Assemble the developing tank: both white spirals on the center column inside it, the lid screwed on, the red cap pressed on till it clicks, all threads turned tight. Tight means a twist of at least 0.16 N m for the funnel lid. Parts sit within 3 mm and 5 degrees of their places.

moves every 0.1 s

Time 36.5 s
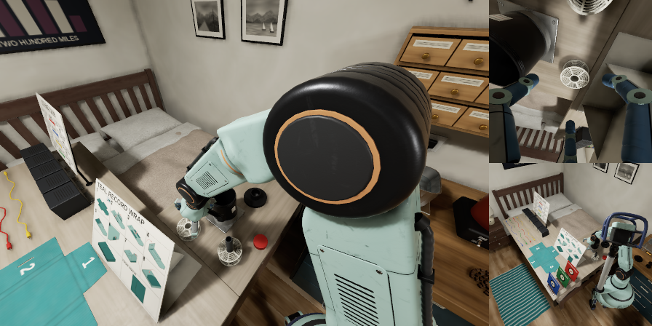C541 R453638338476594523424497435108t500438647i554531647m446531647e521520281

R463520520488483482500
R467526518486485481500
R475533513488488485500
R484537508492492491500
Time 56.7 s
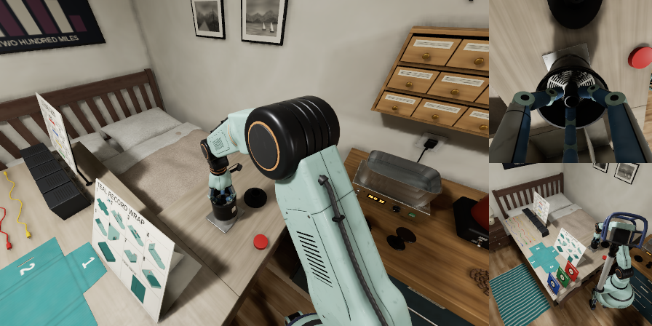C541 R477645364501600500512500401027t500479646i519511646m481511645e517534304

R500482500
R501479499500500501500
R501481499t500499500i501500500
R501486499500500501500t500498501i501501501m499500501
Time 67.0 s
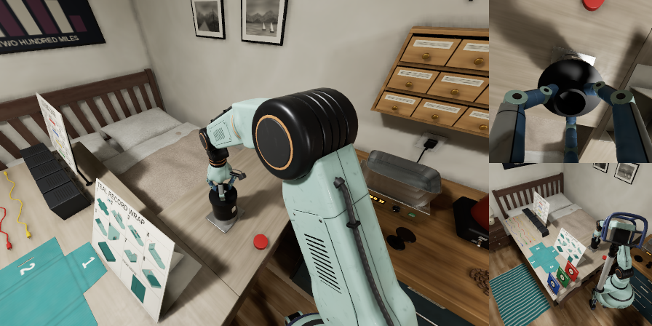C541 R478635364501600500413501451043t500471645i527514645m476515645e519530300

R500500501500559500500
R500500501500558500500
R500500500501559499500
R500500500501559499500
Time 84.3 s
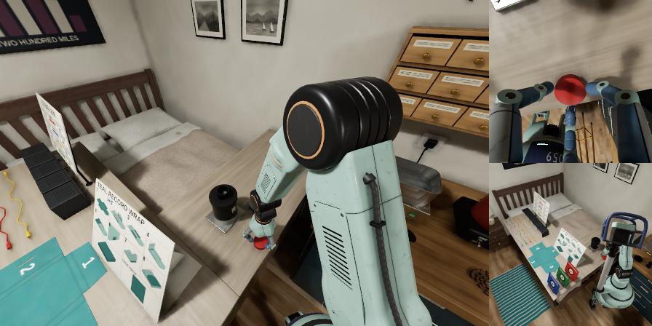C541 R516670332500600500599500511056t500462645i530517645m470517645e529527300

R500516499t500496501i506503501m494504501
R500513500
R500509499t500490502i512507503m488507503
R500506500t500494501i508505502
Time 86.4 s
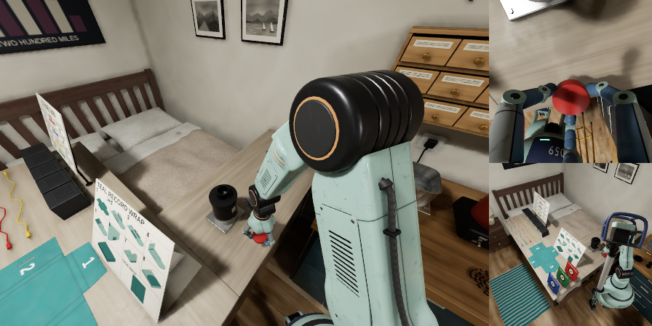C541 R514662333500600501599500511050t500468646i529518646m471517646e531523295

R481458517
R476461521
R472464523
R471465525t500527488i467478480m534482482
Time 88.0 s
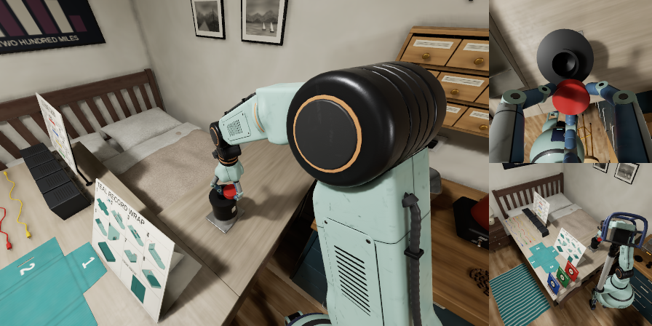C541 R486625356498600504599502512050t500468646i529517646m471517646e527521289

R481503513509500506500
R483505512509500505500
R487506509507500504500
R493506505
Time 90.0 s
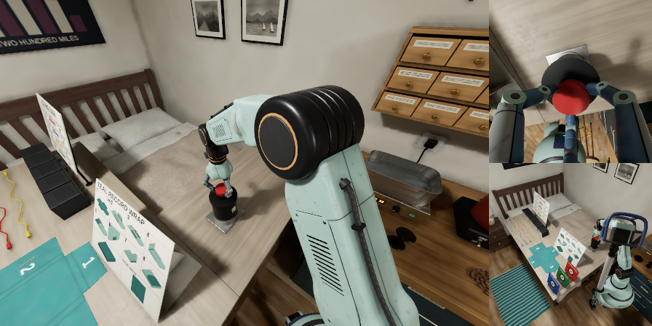C541 R478632364500600500599500511050t500468646i529518646m471517646e520529299

hold
hold
R500502500i467477480
R500504500
R500505500
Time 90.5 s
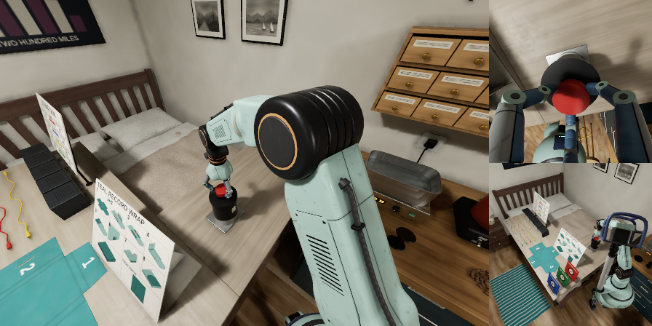C541 R478633364500600500599500511050t500468646i529517646m471517646e520529299

R500504500
R500504500
R500505500
R500507500
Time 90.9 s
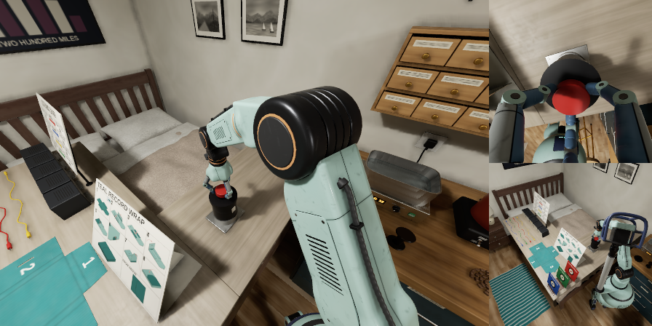C541 R477634364500600501599500511050t500468646i529517646m471517646e519530300

R500508500
hold
hold
R500504500
R500501500
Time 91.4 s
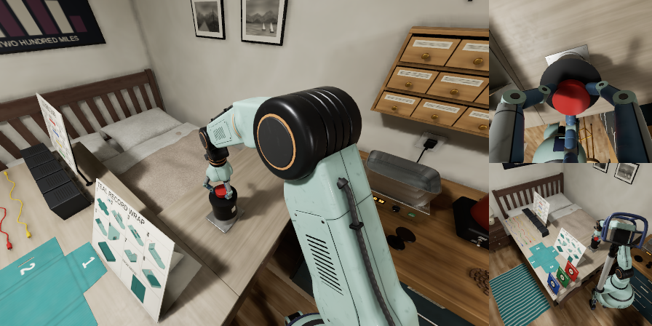C541 R477634364500600501599500511050t500468646i529517646m472517646e519530300

R500499501
R500497501
R500497500
hold
hold
R500500500
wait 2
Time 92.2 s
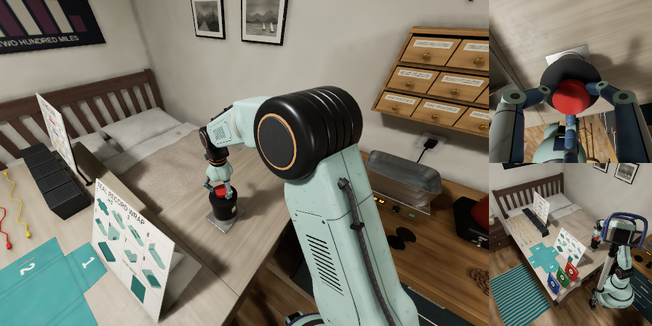C541 R478634363500600501599500511052t500467646i530518646m471517646e520530299

hold
R500500500
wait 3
Rt500519493i475483488m524486489
Rt500506499i492495498m508496498
Rt500499500i501501500m499501500
Rt500497500i503502500m497502500
Rt500495500i504502500m496502500
Rt500486500i512506500m488506500
Ri510505500m490506500
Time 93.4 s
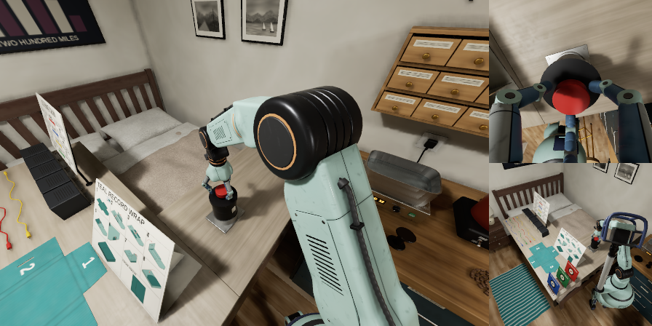C541 R478634363500600500599500511070t500457646i538522647m463521646e520530299

Rt500492500i507504500m493504500
Ri502501500
hold
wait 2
R500490500
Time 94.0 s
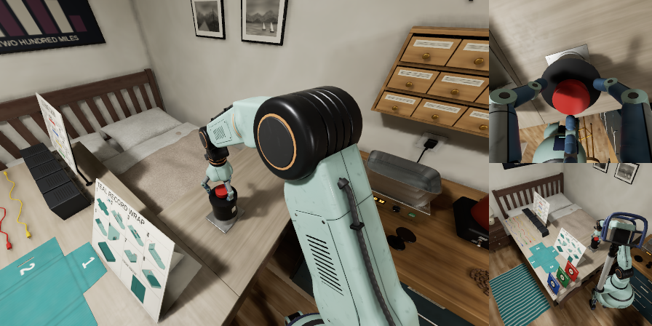C541 R478634363500600500599500511079t500452646i542524646m459524646e520530299

R500479500501500501500
R503469496505500503500
R506465490510500506500
R510467483517500511500
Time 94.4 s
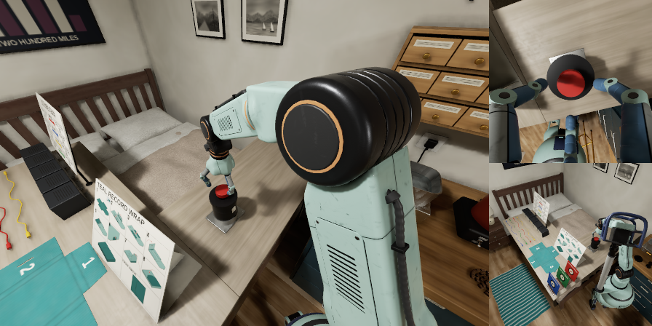C541 R479620361493599511599506511080t500452646i542524646m459524646e525522291

R514473478521500513500
R516473475521500513500
R516473475516500510500
R513478480510500506500
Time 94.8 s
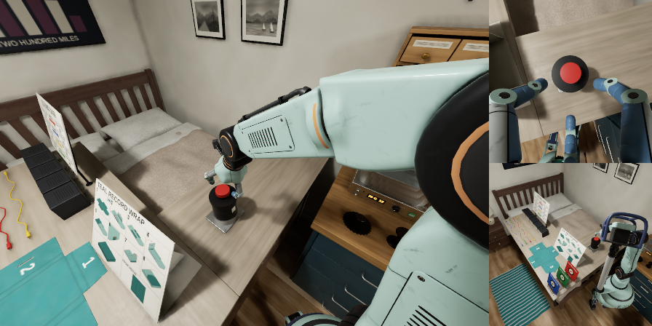C541 R485608351477589538597519515080t500452646i542524646m459524646e541511267

R509484486505500503500
R504492494
hold
hold
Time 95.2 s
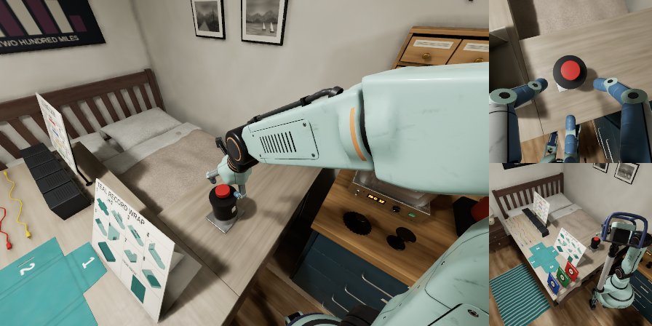C541 R487605349475588540597520515080t500452646i542524646m459524646e545510259

hold
R500500499
hold
hold
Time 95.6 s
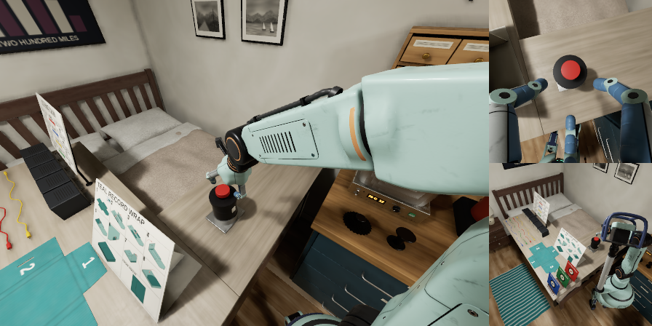C541 R487605349475588540597520515080t500452646i542524646m459524646e545510260

hold
hold
hold
hold
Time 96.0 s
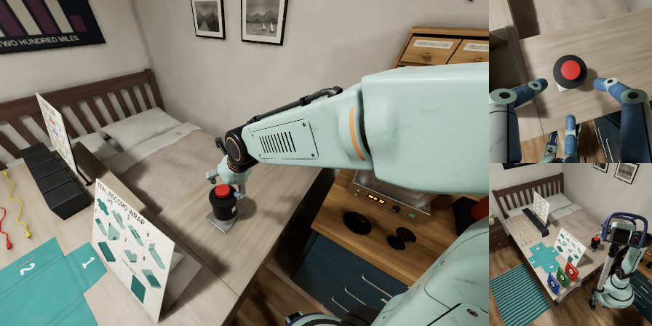C541 R487605349475588540597520515080t500452646i542524646m459524646e545510260

hold
hold
hold
hold
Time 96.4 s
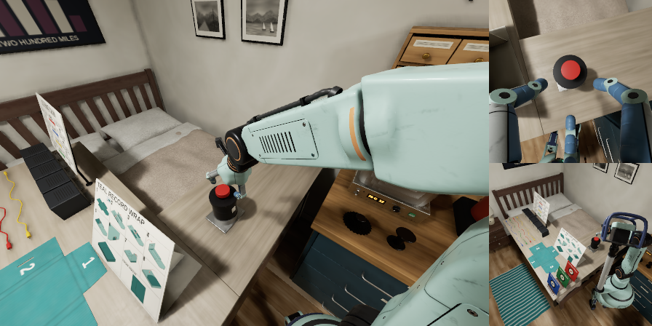C541 R487605349475588540597520515080t500452646i542524646m459524646e545510260

done
